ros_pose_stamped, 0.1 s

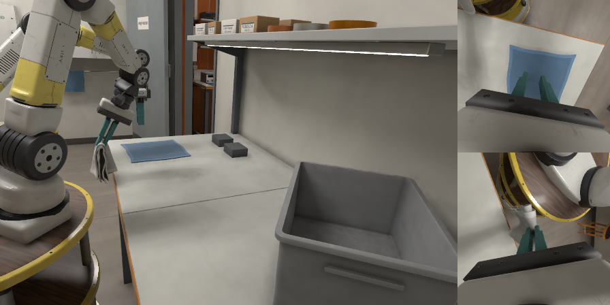R 375 -94 143, -32 33 -89, -63 63 46, 8. L 669 -36 154, 0 0 -100, 72 70 0, 30. Camera -386 -834 473, 89 32 -33, 36 -93 6
right_pose: {position: {x: 0.3751, y: -0.0938, z: 0.1429}, orientation: {x: 0.370, y: -0.898, z: -0.218, w: 0.090}}
right_gripper: {position: 0.0081}
left_pose: {position: {x: 0.6693, y: -0.0361, z: 0.1536}, orientation: {x: -0.390, y: -0.921, z: -0.002, w: 0.000}}
left_gripper: {position: 0.0296}

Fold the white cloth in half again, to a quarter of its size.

right_pose: {position: {x: 0.3752, y: -0.0940, z: 0.1430}, orientation: {x: 0.370, y: -0.898, z: -0.220, w: 0.091}}
right_gripper: {position: 0.0048}
left_pose: {position: {x: 0.6692, y: -0.0361, z: 0.1537}, orientation: {x: -0.390, y: -0.921, z: -0.002, w: 0.001}}
